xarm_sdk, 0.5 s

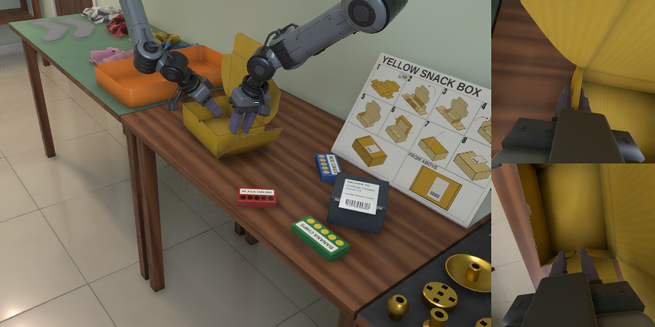R 144 -89 74, -10 31 -95, 99 -9 -13, 29. L 202 120 28, 63 -7 -78, -10 -100 1, 13. Base. Camera -537 -1030 666, 51 68 -52, 81 -58 4
right.set_servo_cartesian([143.9, -88.9, 73.9, -172.2, -17.2, 82.6])
right.set_gripper_position(261)
left.set_servo_cartesian([201.6, 120.5, 27.6, 179.5, -39.1, -5.3])
left.set_gripper_position(120)
base.move(0.0, 0.0, 0.0)

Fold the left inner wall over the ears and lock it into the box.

right.set_servo_cartesian([144.5, -91.2, 71.3, -172.2, -17.0, 82.6])
right.set_gripper_position(263)
left.set_servo_cartesian([204.8, 120.4, 15.0, 179.9, -43.5, -5.6])
left.set_gripper_position(256)
